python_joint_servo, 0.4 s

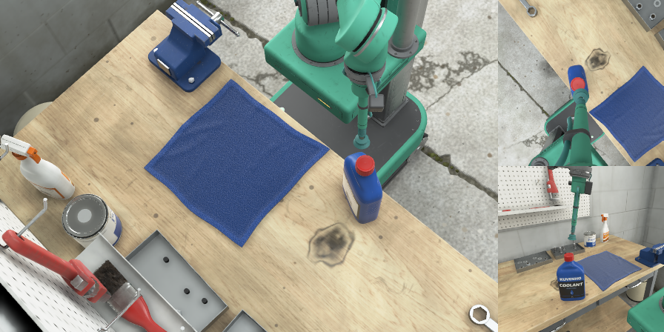R joints -51 -4 2 91 -29 96 141, 349 357 1192, 13 15 -98, 87 -49 4, 40. Torso joints 496. Camera 817 675 2413, -21 -34 -92, -69 71 -10
arm.servo_j([-0.895, -0.078, 0.039, 1.590, -0.512, 1.667, 2.466])
arm.gripper.move(0.040)
torso.move(0.496)

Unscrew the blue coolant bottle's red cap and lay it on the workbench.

arm.servo_j([-0.900, -0.052, 0.049, 1.565, -0.515, 1.684, 2.705])
